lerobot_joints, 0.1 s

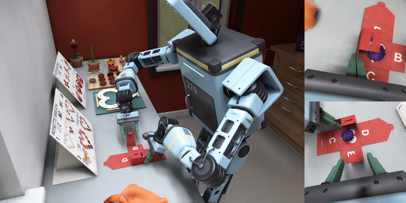R joints 78 53 -90 114 81 -41 -27, 403 -119 56, 9 61 -78, 99 -14 1, 61. L joints 63 24 -88 119 17 -92 82, 379 40 17, 51 -5 -86, -14 -99 -3, 1. Torso joints 483. Base. Camera 702 913 860, -33 -81 -49, -92 39 -2
{"right_j1.pos": 77.7, "right_j2.pos": 53.2, "right_j3.pos": -89.9, "right_j4.pos": 114.4, "right_j5.pos": 81.3, "right_j6.pos": -41.2, "right_j7.pos": -26.9, "right_grip.pos": 55, "left_j1.pos": 63.0, "left_j2.pos": 24.0, "left_j3.pos": -88.3, "left_j4.pos": 119.0, "left_j5.pos": 17.4, "left_j6.pos": -92.2, "left_j7.pos": 82.2, "left_grip.pos": 1, "t1.pos": 483.0, "forward.pos": 0.0, "left.pos": 0.0, "turn_left.pos": 0.0}

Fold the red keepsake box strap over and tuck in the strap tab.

{"right_j1.pos": 74.3, "right_j2.pos": 53.5, "right_j3.pos": -88.9, "right_j4.pos": 112.1, "right_j5.pos": 86.2, "right_j6.pos": -35.4, "right_j7.pos": -34.4, "right_grip.pos": 55, "left_j1.pos": 62.9, "left_j2.pos": 24.1, "left_j3.pos": -88.5, "left_j4.pos": 118.5, "left_j5.pos": 17.6, "left_j6.pos": -91.9, "left_j7.pos": 82.0, "left_grip.pos": 0, "t1.pos": 482.6, "forward.pos": -0.2, "left.pos": 0.0, "turn_left.pos": 0.0}
